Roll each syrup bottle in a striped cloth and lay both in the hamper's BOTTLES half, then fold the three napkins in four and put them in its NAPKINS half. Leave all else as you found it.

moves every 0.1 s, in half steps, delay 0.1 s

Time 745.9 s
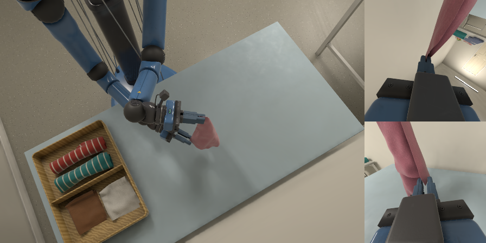C572 R502792323589510455455500411014e392784405 L513724325599514492504525597001e462750401

hold
R499500502500500500495
hold
hold
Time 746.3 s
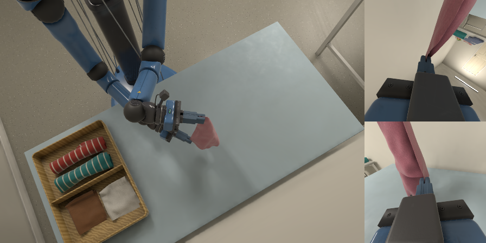C572 R501793323589510455455500411002e392784405 L513724325599514492504525597001e462750401

hold
R500498500
hold
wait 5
R488488492495498506500 L501502503497502505500
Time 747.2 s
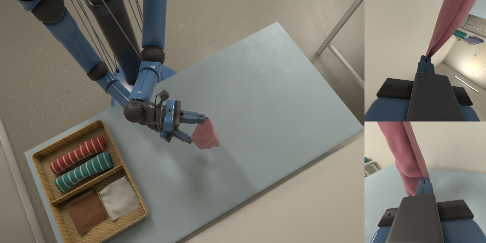C572 R501792323589510455455500411002e392784405 L513724325599514492504525597001e462750401

R474476480490498515500 L502504505493504510500
R464468473489498521500 L504506509489504512500
R458466472487500522500 L504508509488504514500
R457468478487500522500 L503512513487504518500
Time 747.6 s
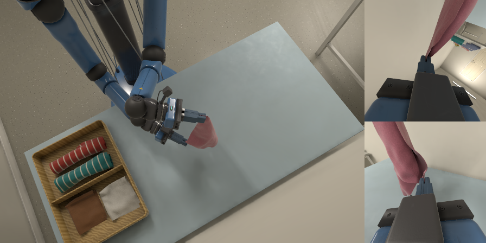C572 R494786317587519455457486411002e391784404 L513726326597522488505533594001e463752403

R458474486486498524500 L501514516487506518500
R457476492485498526500 L498518521486506520500
R454476497485498526500 L497520523486506520500
R454476502486498524500 L496520525484506519500
